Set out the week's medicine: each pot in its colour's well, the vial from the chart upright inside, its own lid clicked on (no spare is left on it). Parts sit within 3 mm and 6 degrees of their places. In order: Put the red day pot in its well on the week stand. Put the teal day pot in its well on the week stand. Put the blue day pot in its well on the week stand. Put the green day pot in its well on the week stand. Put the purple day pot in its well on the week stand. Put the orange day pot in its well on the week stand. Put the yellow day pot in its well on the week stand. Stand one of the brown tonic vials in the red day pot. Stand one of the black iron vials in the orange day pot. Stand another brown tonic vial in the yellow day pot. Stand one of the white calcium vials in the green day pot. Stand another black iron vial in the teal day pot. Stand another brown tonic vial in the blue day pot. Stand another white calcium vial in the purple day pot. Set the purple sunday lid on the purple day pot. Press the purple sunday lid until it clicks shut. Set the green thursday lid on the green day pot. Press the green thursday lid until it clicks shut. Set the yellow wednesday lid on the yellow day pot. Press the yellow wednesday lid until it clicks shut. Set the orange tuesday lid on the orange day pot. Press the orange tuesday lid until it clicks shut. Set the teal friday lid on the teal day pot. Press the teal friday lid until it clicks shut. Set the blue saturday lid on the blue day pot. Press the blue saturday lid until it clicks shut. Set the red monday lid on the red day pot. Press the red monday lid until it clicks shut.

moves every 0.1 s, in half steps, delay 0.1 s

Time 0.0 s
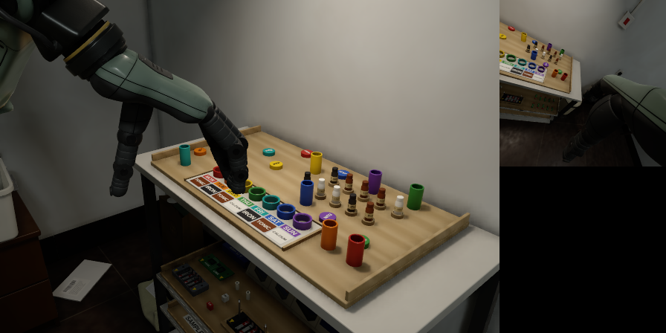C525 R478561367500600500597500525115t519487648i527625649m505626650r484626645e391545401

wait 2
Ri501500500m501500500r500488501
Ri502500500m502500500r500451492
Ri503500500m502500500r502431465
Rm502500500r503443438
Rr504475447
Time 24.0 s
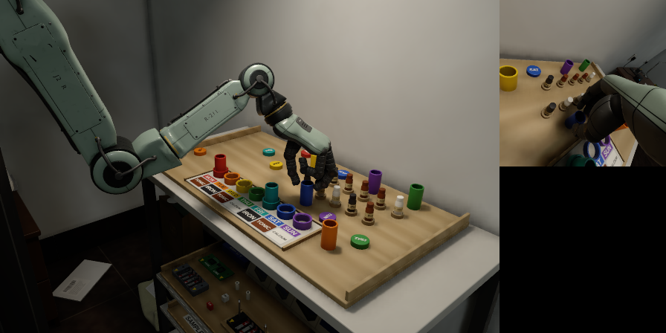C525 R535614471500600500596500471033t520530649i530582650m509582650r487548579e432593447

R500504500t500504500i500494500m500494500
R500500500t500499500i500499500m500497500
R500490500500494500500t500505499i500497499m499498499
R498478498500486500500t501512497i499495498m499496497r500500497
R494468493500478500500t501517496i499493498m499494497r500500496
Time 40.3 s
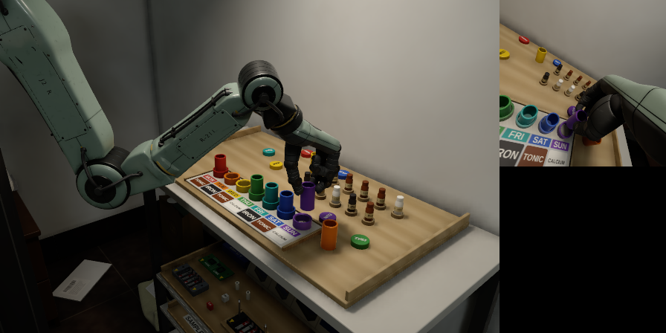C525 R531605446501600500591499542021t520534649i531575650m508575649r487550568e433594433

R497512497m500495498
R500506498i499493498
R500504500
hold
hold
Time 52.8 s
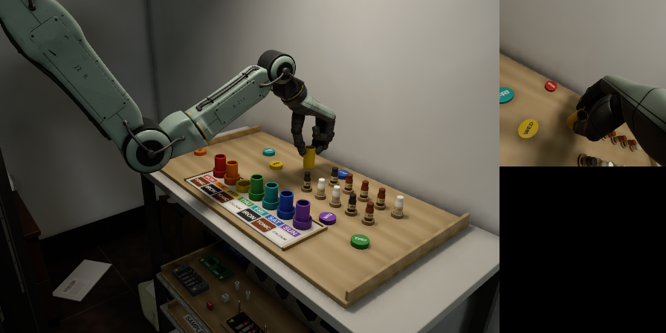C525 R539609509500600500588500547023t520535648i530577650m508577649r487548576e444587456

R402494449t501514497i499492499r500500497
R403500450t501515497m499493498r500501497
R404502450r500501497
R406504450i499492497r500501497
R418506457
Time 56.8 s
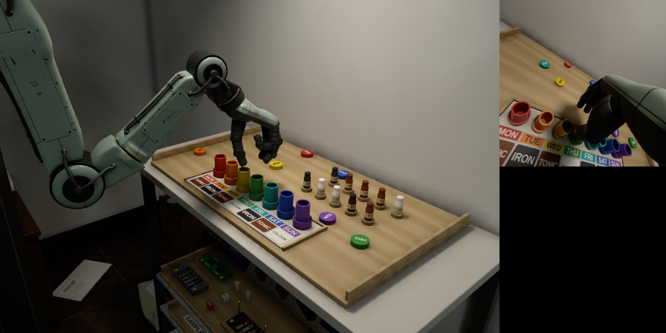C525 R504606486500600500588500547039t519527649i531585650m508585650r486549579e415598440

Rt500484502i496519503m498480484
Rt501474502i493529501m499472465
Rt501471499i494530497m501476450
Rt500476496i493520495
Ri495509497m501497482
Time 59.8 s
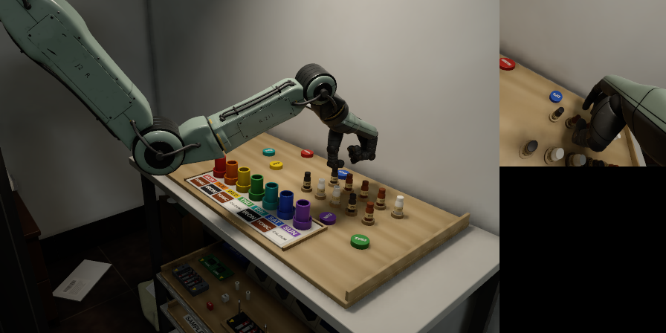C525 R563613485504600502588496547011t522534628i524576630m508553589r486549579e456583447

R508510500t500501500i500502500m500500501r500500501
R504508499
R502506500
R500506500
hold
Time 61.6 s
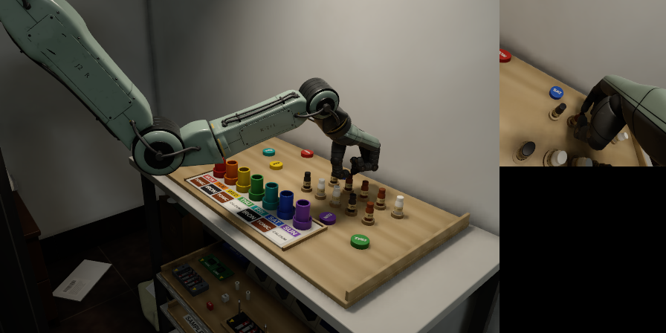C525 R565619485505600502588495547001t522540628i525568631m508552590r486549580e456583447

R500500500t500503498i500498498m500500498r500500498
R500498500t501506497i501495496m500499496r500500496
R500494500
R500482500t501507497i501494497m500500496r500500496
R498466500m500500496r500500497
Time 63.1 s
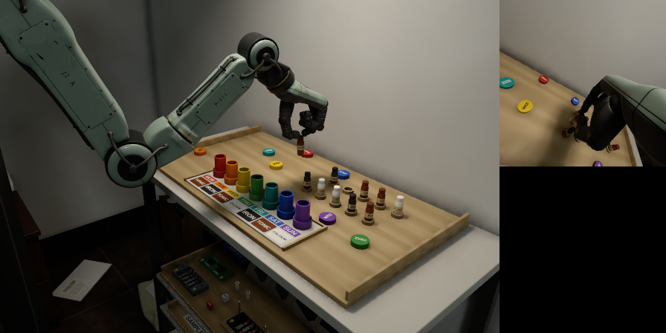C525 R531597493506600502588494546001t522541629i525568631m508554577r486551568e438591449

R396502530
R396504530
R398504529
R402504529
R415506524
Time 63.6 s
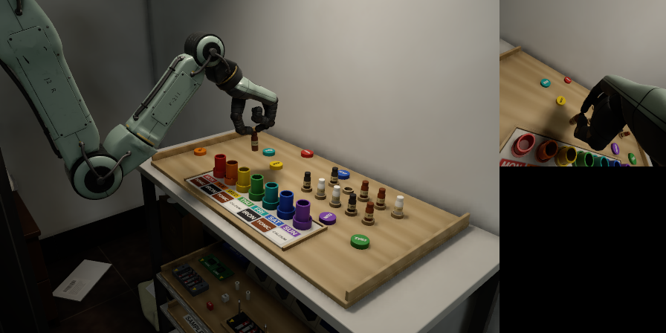C525 R503597501506600502588494546001t522541629i525568631m508554576r486552567e420597446

R437506519
R460506511
R477506507
R489506505
R495504503
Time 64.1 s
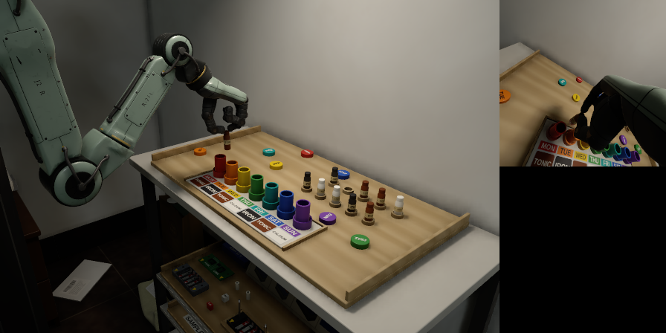C525 R487598505505600502588494546001t522541629i525568631m508554576r486552567e410598442

R498502500
hold
hold
R488504503500500502500
R479510505501500504500
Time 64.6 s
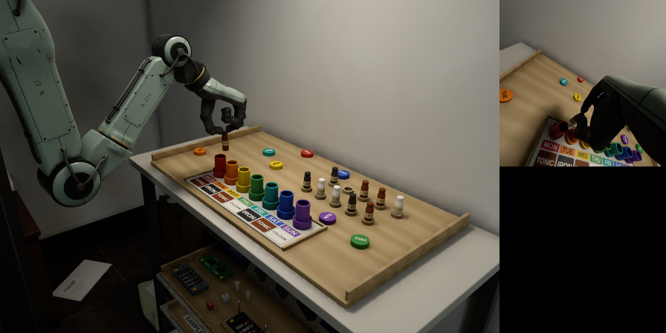C525 R486599505504600502588495547001t522541629i525568631m508554576r486552567e410598442

R482516504501500504500
R492520502501500504500
R498526500
R500532500
R500540500
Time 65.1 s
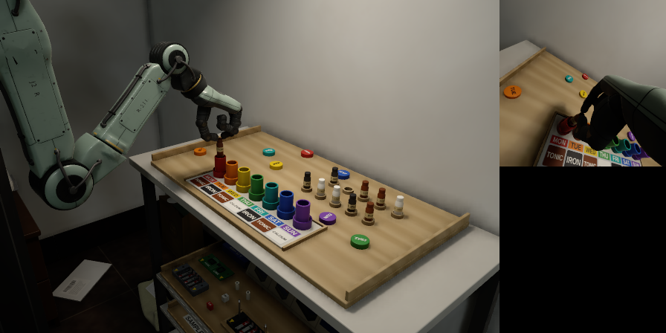C525 R483604506501600503588497547001t522541629i525568631m508554576r486552567e407599439

R498546500
R500540500
R500530498
R500516500
hold
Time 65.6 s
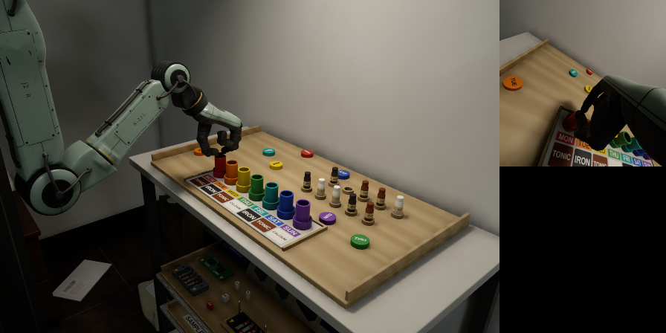C525 R483614506501600503588497547001t522541629i525568631m508554576r486552567e402599435

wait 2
Rt501504498i501497498
Rt499500500i500499500
Rt500499500i500501500
hold
Rt500498500i499502500m500500501r500500501
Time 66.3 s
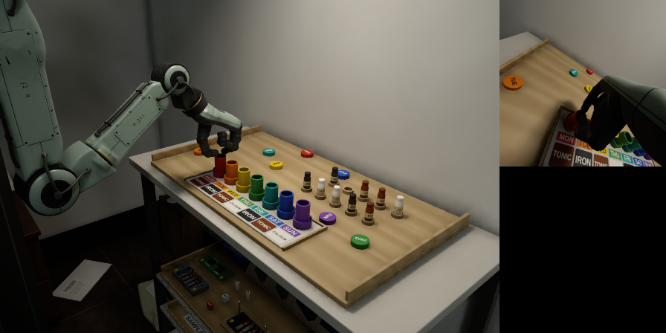C525 R483615506502600503588497547001t522540629i525568631m508554576r486552567e402599435

Rt500496500i499506500m500499506r500498505
Rt501494500i499509500m500498509r500497508
Rt500496500m500499509r500497508
Rt500499500m500500506r500499506
Rm500500504r500500504
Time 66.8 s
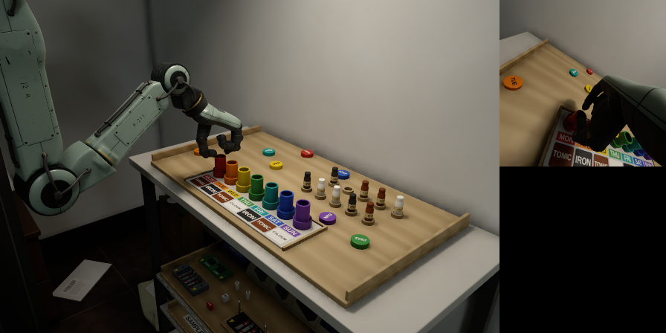C525 R483615506502600503588497547011t522535629i524577631m508552585r486548575e402599435

hold
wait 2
R500498500
R503492497500500498500
R507484496499500494500
R524482490
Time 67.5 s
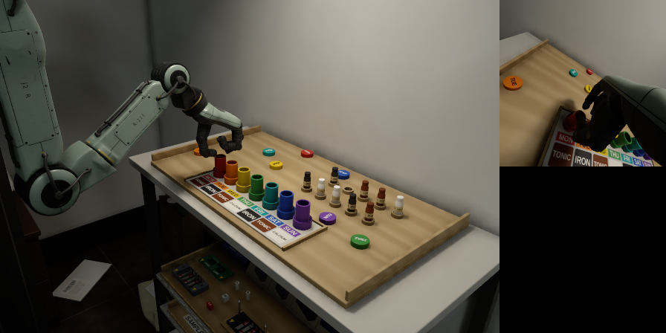C525 R483614506502600503588497547011t522535629i524578631m508552589r486548579e402599435

R553482482500500498500
R576486474
R587492470
R593496466
R593496466
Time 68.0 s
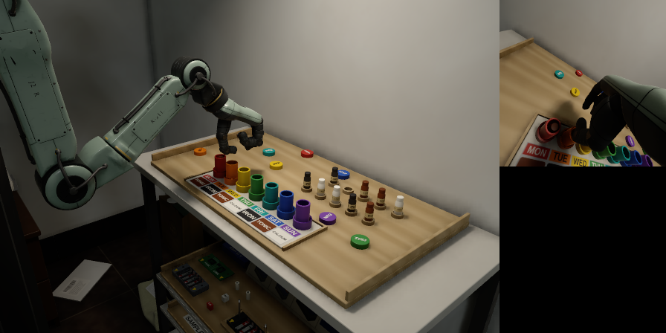C525 R499610501504600502588495547011t522535629i524578631m508552589r486548579e411598440

R591498467
R591502467
R591506467
R587510468
R574512473
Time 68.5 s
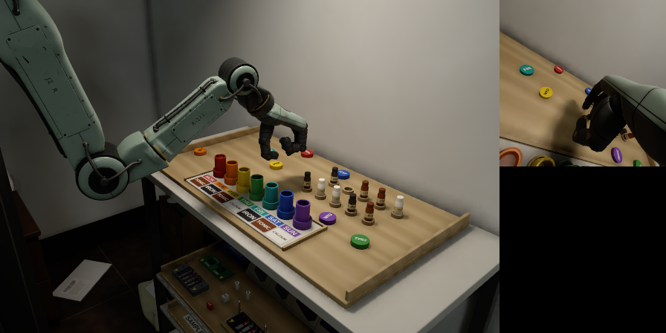C525 R525610492504600502588496547011t522535629i524578631m508552589r486548579e428595445

R553516482
R532516489
R517514494
R508510498
R502508502
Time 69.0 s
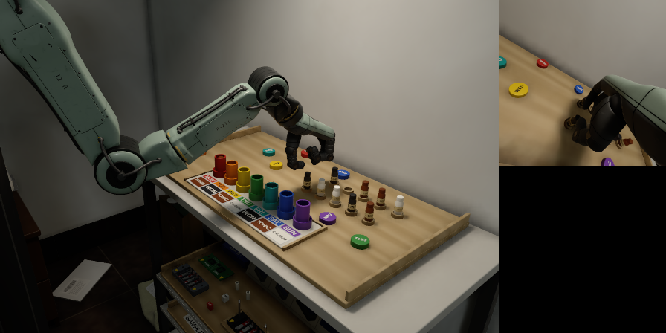C525 R538614487504600502588496547011t522535629i524578631m508552589r486548579e436592445

hold
hold
hold
R500512500t500503500i500496500
R500522498t500505500i500494500
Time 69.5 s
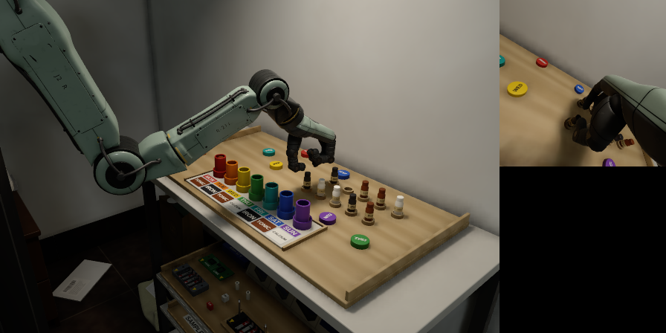C525 R539615487504600502588495547011t522535629i524578631m508552589r486548579e436593445

R498520498
R498512500i501494500
Ri501494500
Rt500501500i501494500
Rt500498500i500499499
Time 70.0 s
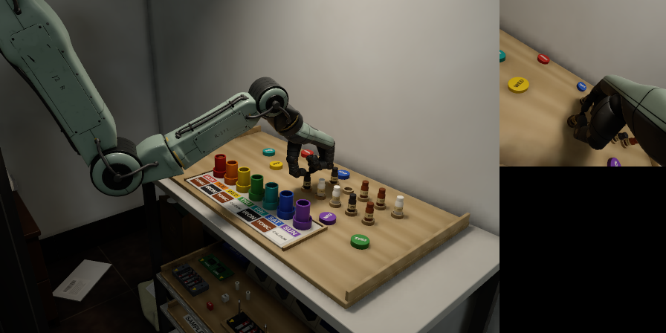C525 R539619487504600502588495547001t522540629i524569631m508552589r486548579e434593444

Rt500501499i500498498
R500500500t501503498i501497498m500500497r500500497
R500498500t501504498i501496498m500500496
R500496500t501505498i501495498m500500496r500500496
R500494500m500500496r500500497
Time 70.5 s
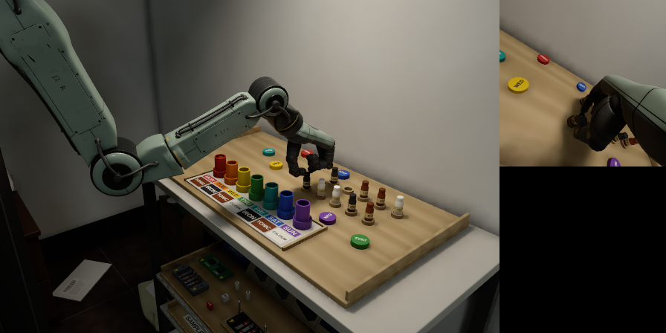C525 R539619487504600502588495547001t522540628i525568631m508552587r486549577e434593444

R500482500t501506498i501494497m500500496r500500497
R498466500t501507498i501493497m500500496r500501497
R490442502
R477422505t500508497m500500496r500501497
R451422509
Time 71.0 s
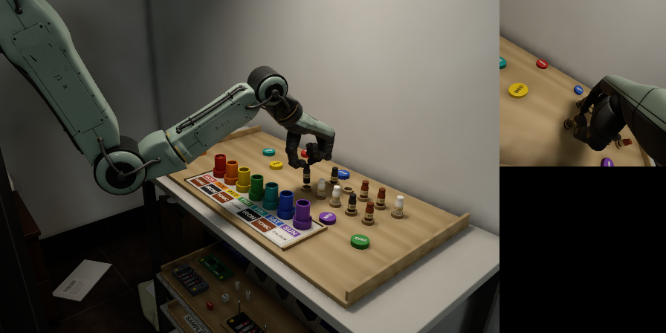C525 R538613487505600502588495547001t523540629i525567631m508552581r486549572e436592445

R425436515i501493496m500501497r500501497
R407460517
R398482519
R396496520m500501499r500501499
R398502521
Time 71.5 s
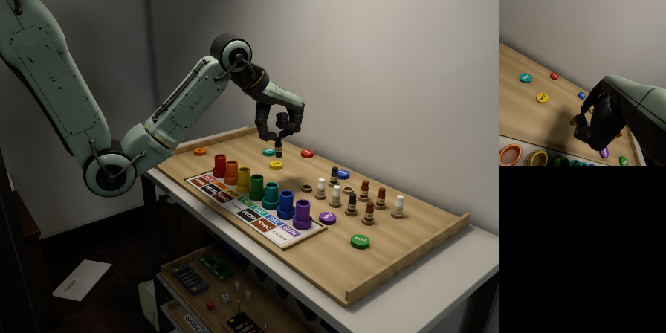C525 R517597491506600502588494546001t522540629i524567631m508553576r486551568e427595445

R414506518
R433508513
R457508508
R477506505
R488506503
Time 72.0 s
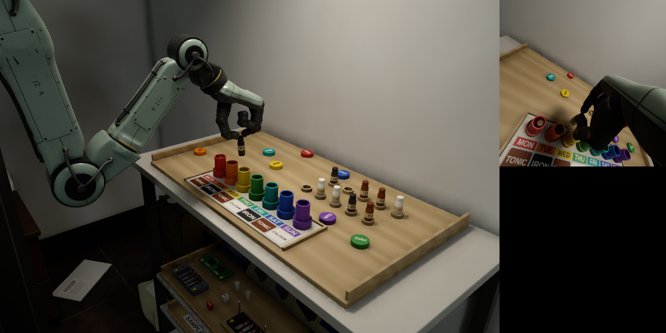C525 R496598495505600502588494546002t522540629i524567631m508554576r486552568e413598441

R494506501
hold
hold
hold
R488504503500500502500
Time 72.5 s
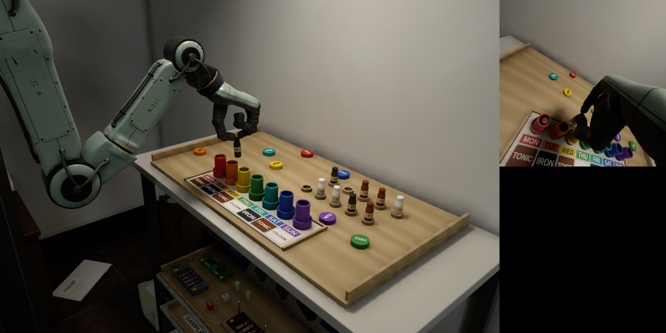C525 R495599495505600502588495547002t522540629i524567631m508554576r486552568e411598441

R479510505501500504500
R482514504501500506500
R492518502501500506500
R498526500
R500532502
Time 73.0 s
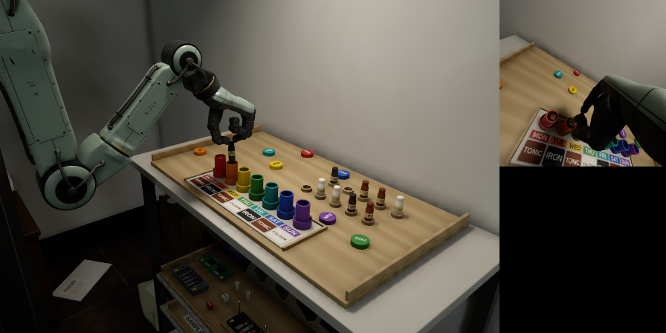C525 R491602496501600503589498546002t522540629i524567631m508554576r486552568e409598439

R500540502
R498546500
R498540500
R500530500
R500516500
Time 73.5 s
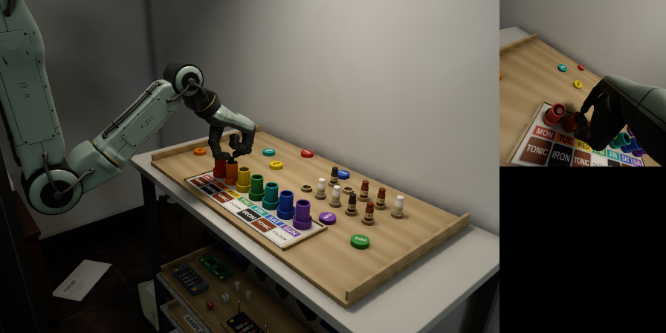C525 R491612496500600503588498547002t522540629i524567631m508554576r486552568e404599436

hold
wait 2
R500500500
Rt501504498i501496498
Rt500499500i500499500
Ri500501500
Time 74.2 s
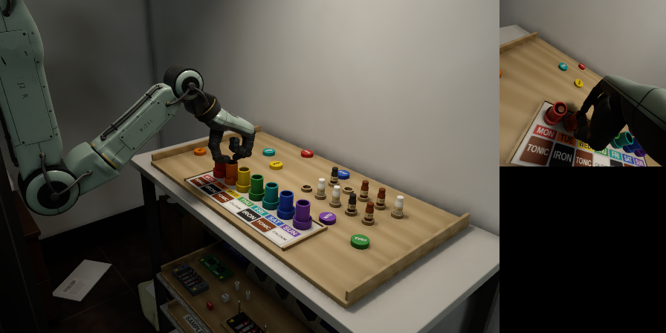C525 R491615496501600503589498547002t522540629i525567631m508554576r486552568e402599435

Rt500499500
Rt500498500i500504500m500499502r500499502
Rt500496500i499507500m500499507r500498506
Rt501493501i499509500r500499506
Rt501496499i499507499m500500507r500499507
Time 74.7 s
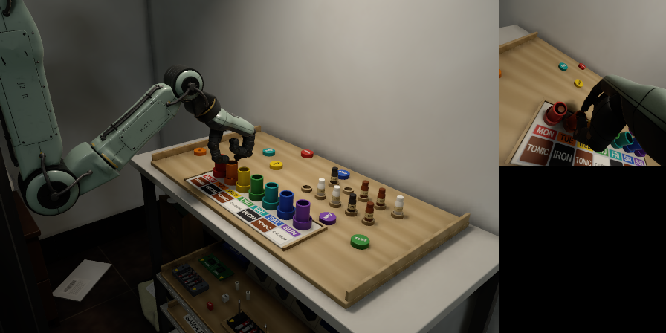C525 R491615496501600503589498547006t522537629i524571631m508553579r486550570e402599435

Rt500499499m500500507r500499506
Rt500502499
Rm499500504r500499502
hold
Rr500500501
R500498500
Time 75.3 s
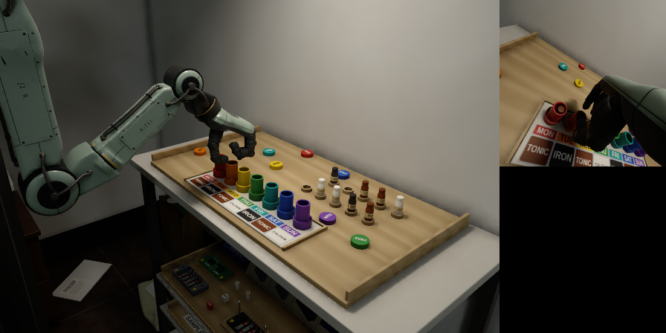C525 R491615496501600503589498547011t522535628i523578630m508553589r486548579e403599435

R504492499500500498500
R510484498499500494500
R529482491499500494500
R556484483499500496500
R579488478500500498500
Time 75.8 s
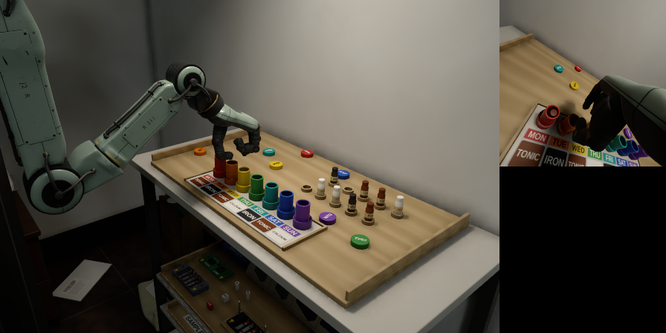C525 R494612496504600503588495547011t522535628i523578630m507553590r486549580e404599436

R593492475
R596494472
R596496472
R596498472
R598498471
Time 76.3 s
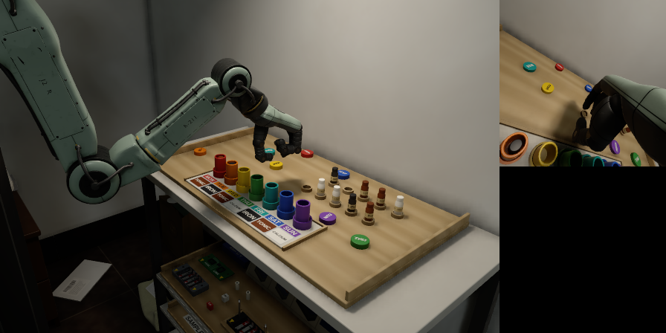C525 R519610489504600503588495547011t522535628i523578630m507553590r486549580e422596442

R597498474
R597500474
R596502472
R596502472
R595506474
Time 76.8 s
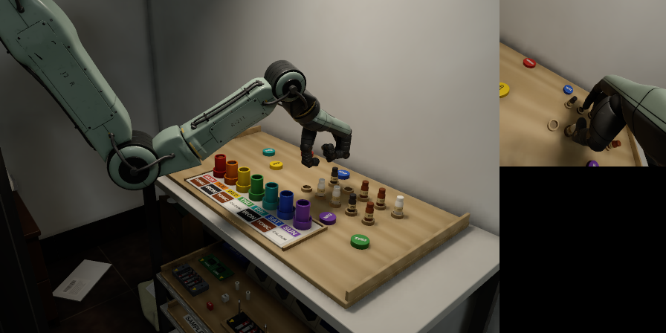C525 R546610482504600502588496547011t522535628i523578630m507553590r486549580e443590444

R593510475
R579512478
R560514484
R537516492
R519514496
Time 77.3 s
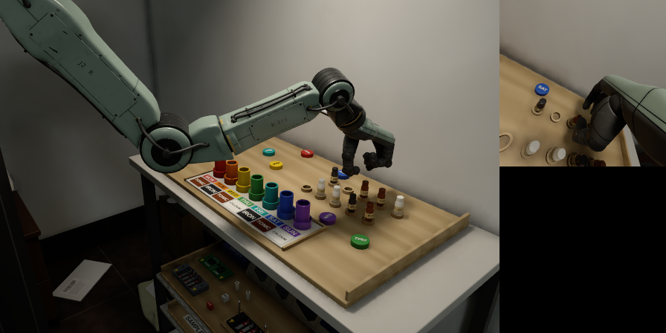C525 R569612476503600502588496547011t522535628i523578630m507553590r486549580e461580443

R508512500
R502508502
R500506500
hold
hold
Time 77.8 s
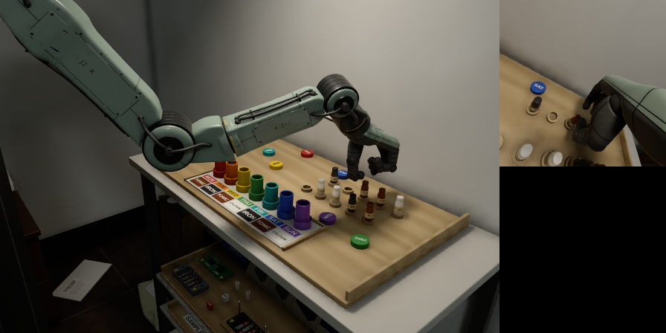C525 R572615475504600502588495547011t522535628i523578630m507553590r486549580e462579443

hold
R498512502t500503500i500497500
R498522502t500504500i501495500
R500520500
R500510500t500502500i501495500
Ri500495500
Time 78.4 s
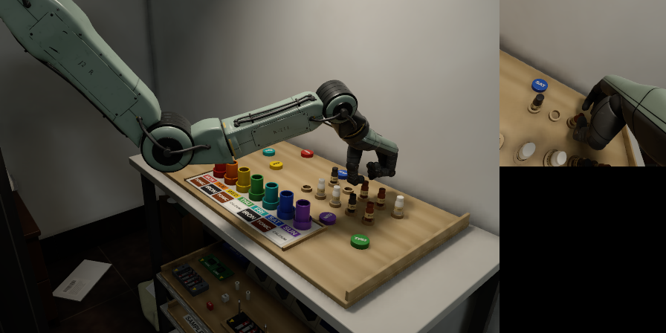C525 R572618475504600502588495547006t522538628i524575630m507553590r486549580e461579443

R500502500t500501500i500495500
Rt500502500i500495500
Rt500503500i501495500
R500498500t500499500i500499500
Rt500502498i500498498m500500499r500500499
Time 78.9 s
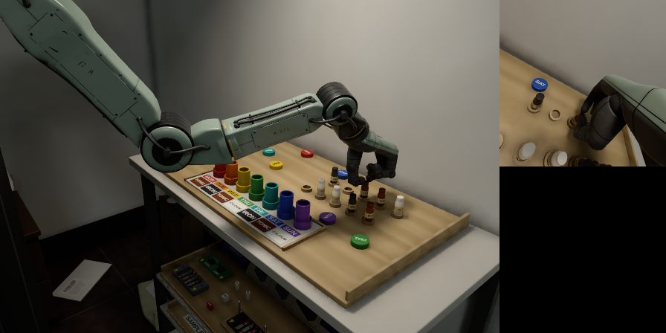C525 R572619475505600502588495547001t522540629i525568631m507553590r486549580e461579443

R500498500t500504498i500497498m501500496r500500497
R500494500t501506498i501495498r500500496
R500482500m500500496r500500496
R496466499t501504498i501496498m500500496r500500497
R486442501t500504498m500500496r500500497
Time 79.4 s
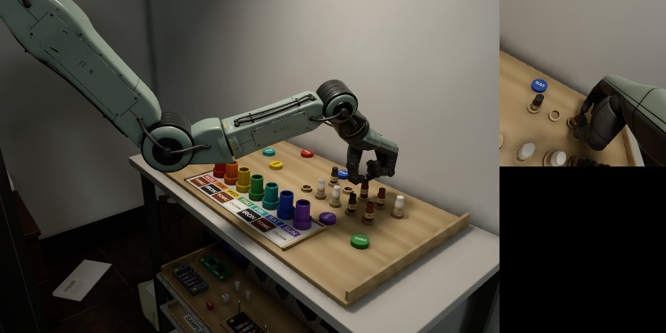C525 R572617475504600502588495547001t523540629i525568631m508553585r486549576e462579443

R468426505m500500496r500501497
R443428511m500500497r500501497
R419442512t500505498m500500497
R403460516i501495497m500501497r500501497
R397476517t501506498i501494497
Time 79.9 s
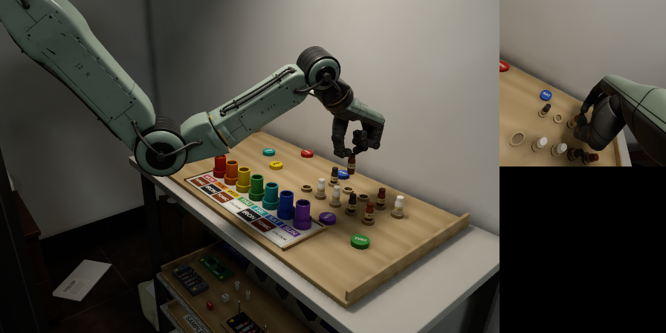C525 R560600477505600502588494546001t522540629i525568631m508553579r486550571e456583444

R395488518500498502500t501507497m500501498r500501498
R393496516i501493496r500501498
R393500516
R393502518m500500499
R393504518
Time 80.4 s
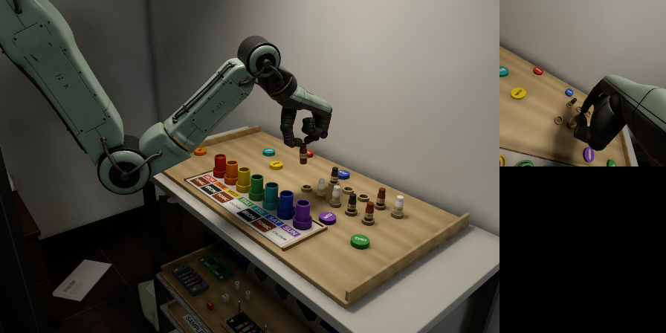C525 R531596481506600503588493547002t522540629i525568631m508554576r486551567e436592443

R397504517
R413506514
R433506511
R457506508
R476506503
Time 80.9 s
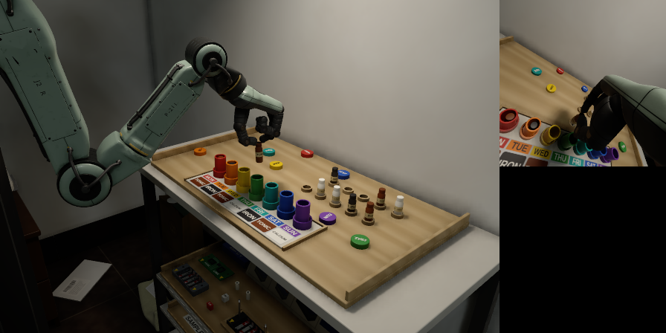C525 R508597484506600503588494547002t522540629i524568631m508554576r486551567e417597441

R488506503i501494497
R494504501t501504498i501496498
Rt500504498m500499502r500500501
Ri500497498m500499503r500499502
Ri500497498r500499503
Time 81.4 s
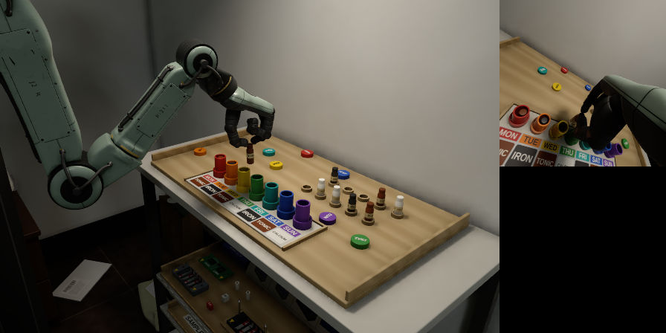C525 R503599485505600503588494547002t523540629i525568631m508554576r486551567e414598440

Rm500500502
R498502500
R487504505500500502500
R477508507501500504500
R483514506501500504500
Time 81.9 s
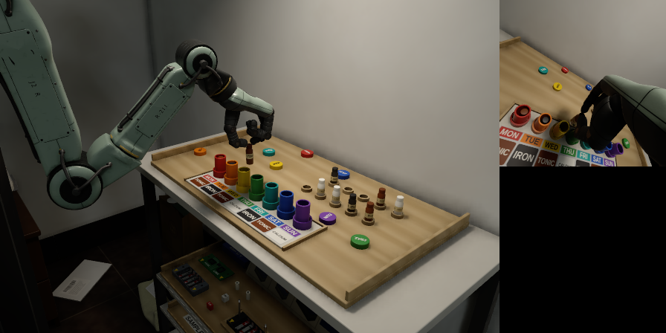C525 R501599485504600503588495547001t522540629i524568631m508553579r486550570e413598439

R492520502501500504500
R498526500
R500532500
R500542500
R500546500
